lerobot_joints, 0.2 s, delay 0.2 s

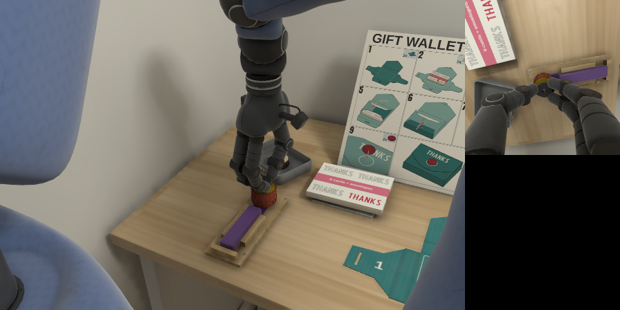R joints 130 2 -108 110 -61 32 23, 566 199 73, 0 0 -100, -100 5 0, 17, tips 0 -20 176, 15 18 178, -15 21 178. Torso joints 457. Camera 33 -228 553, 61 58 -53, 66 -75 -6
{"j1.pos": 129.9, "j2.pos": 1.6, "j3.pos": -107.5, "j4.pos": 109.5, "j5.pos": -60.5, "j6.pos": 32.2, "j7.pos": 23.2, "grip.pos": 11, "thumb_x.pos": 0.0, "thumb_y.pos": -19.6, "thumb_z.pos": 176.1, "index_x.pos": 15.2, "index_y.pos": 18.4, "index_z.pos": 177.6, "middle_x.pos": -15.2, "middle_y.pos": 20.9, "middle_z.pos": 177.6, "t1.pos": 457.2}

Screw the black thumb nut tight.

{"j1.pos": 127.4, "j2.pos": 2.3, "j3.pos": -104.8, "j4.pos": 109.2, "j5.pos": -64.6, "j6.pos": 31.2, "j7.pos": 64.2, "grip.pos": 1, "thumb_x.pos": 0.0, "thumb_y.pos": -9.3, "thumb_z.pos": 172.3, "index_x.pos": 15.2, "index_y.pos": 11.0, "index_z.pos": 175.4, "middle_x.pos": -15.2, "middle_y.pos": 12.0, "middle_z.pos": 174.7, "t1.pos": 456.6}
